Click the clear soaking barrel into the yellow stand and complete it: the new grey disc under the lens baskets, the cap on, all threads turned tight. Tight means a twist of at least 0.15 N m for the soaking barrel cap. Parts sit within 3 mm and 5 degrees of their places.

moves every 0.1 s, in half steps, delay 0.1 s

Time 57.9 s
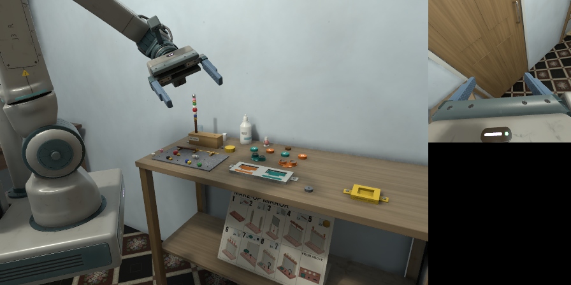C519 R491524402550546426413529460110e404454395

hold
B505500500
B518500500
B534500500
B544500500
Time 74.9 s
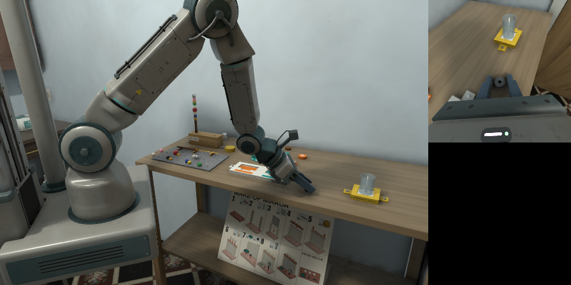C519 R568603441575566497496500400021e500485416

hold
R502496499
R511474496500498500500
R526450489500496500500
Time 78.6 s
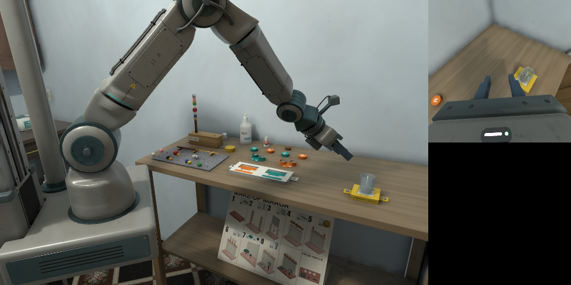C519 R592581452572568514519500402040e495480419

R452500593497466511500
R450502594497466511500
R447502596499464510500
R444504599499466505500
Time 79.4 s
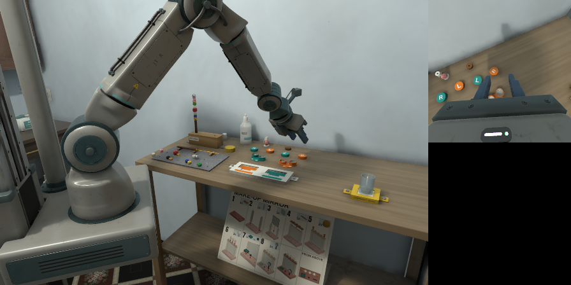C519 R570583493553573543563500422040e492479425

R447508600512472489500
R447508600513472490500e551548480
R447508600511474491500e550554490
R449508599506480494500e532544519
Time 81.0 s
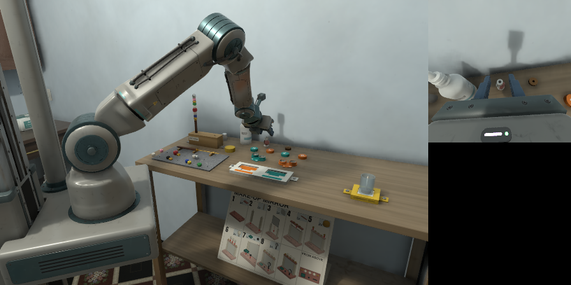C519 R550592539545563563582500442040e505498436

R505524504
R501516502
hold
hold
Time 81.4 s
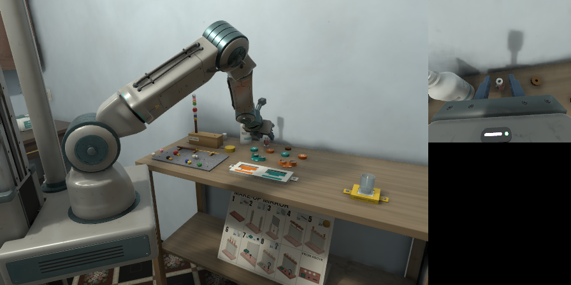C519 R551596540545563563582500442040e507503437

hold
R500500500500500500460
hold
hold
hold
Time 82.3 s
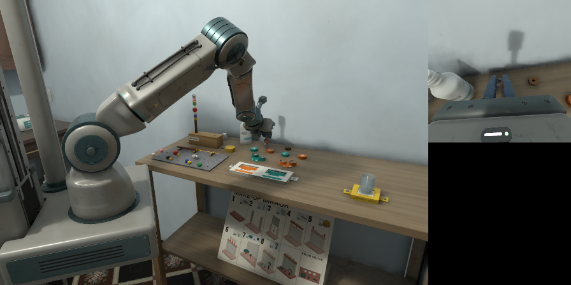C519 R552592537545563563582500442014e506500435

R537446405500520500500
R541456395500524500500
R541468391500526500500
R541476391500526500500
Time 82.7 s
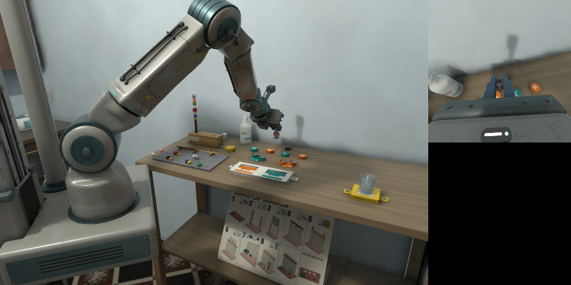C519 R559581519552563558574500433014e501488423

R543484387500530500500
R545492386498536501500
R547500385498542501500
R547504385500546500500
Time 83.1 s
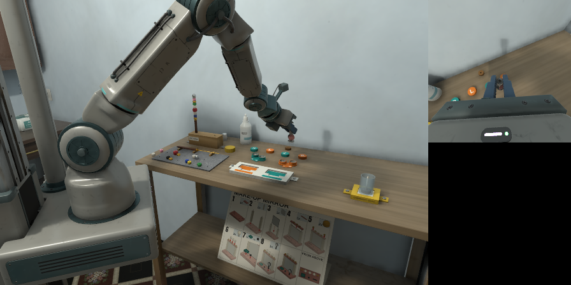C519 R568577495564563545557500418014e497481413

R548506382500552500500
R547508381500556500500
R545504382497558499500
R545500382497558499500
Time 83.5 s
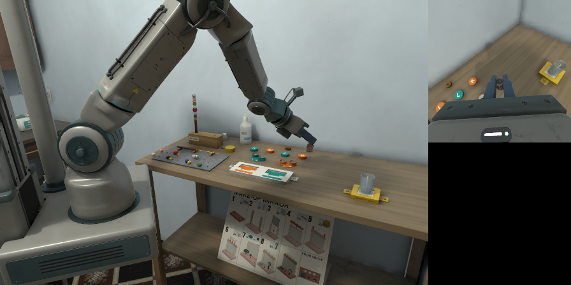C519 R577578470575563519524501403014e495479410

R544496384498550501500
R545496386500536500500e507504475
R542494397499522498500e505504465
R534494415
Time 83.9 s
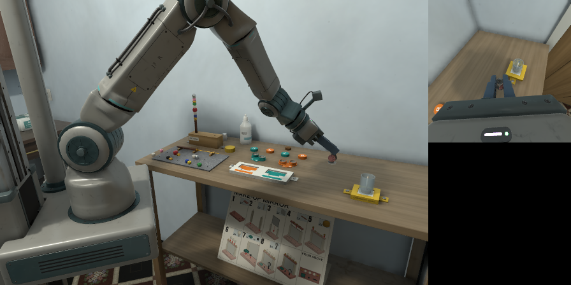C519 R587578446577563492489500401014e495479409

R524494445
R511496475
hold
R499500503
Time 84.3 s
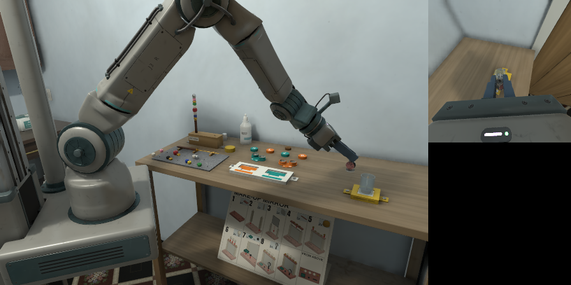C519 R592577433577563488485500401014e496479404

hold
R512500497
R535500496
R552506493
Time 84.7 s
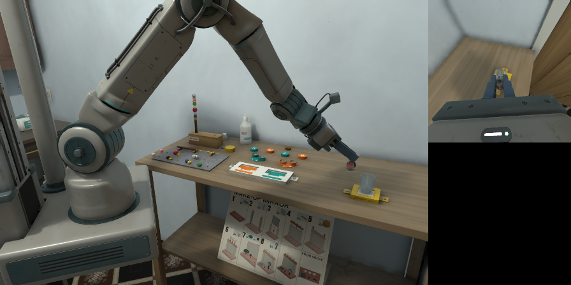C519 R593577433577563488485500401014e496479404

R554514494
R541518495
R520520498
R504520500
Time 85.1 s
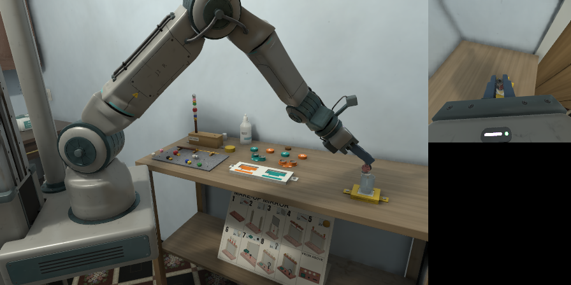C519 R603579432577563488485500401014e501485404

R500524500
R500530500
R500538500
R498530501
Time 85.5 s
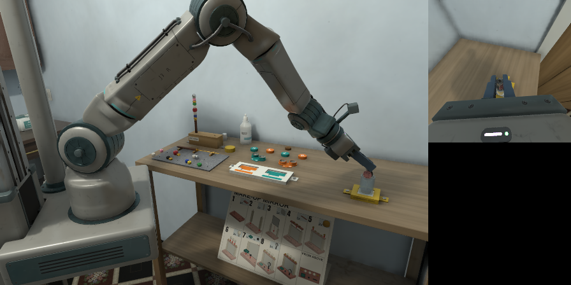C519 R604584431577563488485500401014e504488404

R498516501
hold
hold
R500500500501500502540
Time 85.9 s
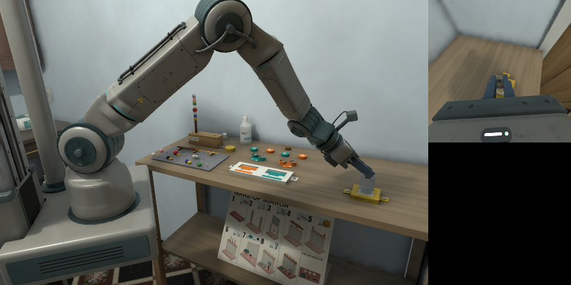C519 R604588431577562488485500401014e506491404

R500500500501500502540
R500500500501500502537
hold
R497496502
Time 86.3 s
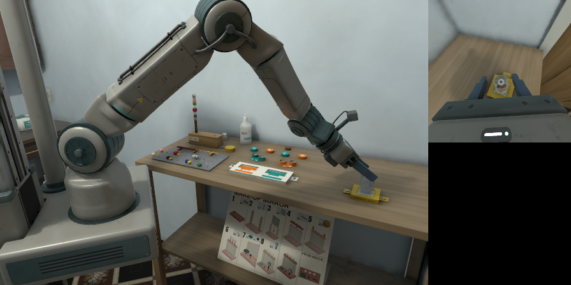C519 R604589432577563488485500401057e506490404

R479486516
R459474537
R440476560e475472521
R429486573
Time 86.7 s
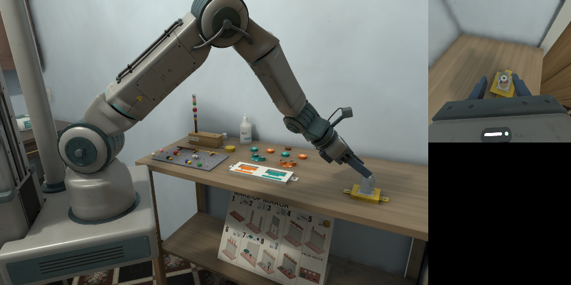C519 R600586435577563489485500401057e504487406

R427496577
R427498581
R427502581
R427504581
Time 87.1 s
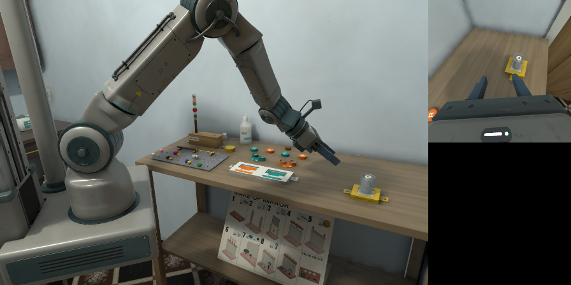C519 R584584451577563489485500401057e499483413

R427506581e492502542
R427508581501500506500
R428512579501500518500
R430512575503498529500
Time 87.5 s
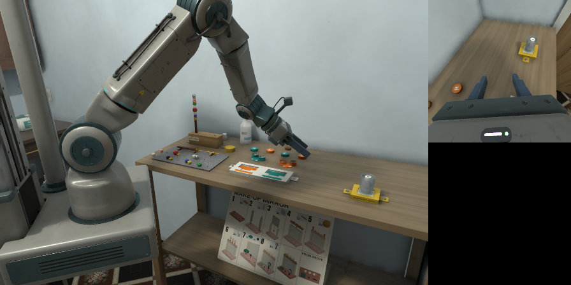C519 R569585468576564489485500401057e497483422

R433512571507500535500
R435512568508500537500e510510506
R433512569505500536500e517518506
R432512567505500536500
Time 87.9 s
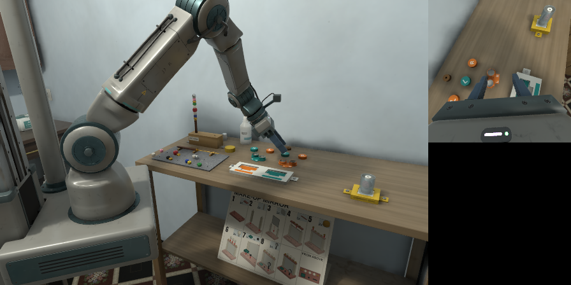C519 R554588484559580492486500401057e496484426

R433512569506500538500
R433510569506500538500
R433510569505500536500
R431510568507500535500
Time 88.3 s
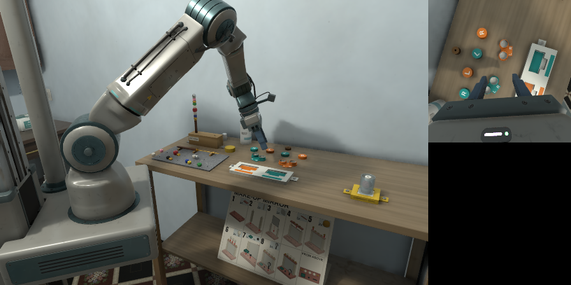C519 R540590498535594495486500401057e500489429

R431510568508500537500
R431510568507500535500e527552526
R429508573504500528500
R427508577502500520500
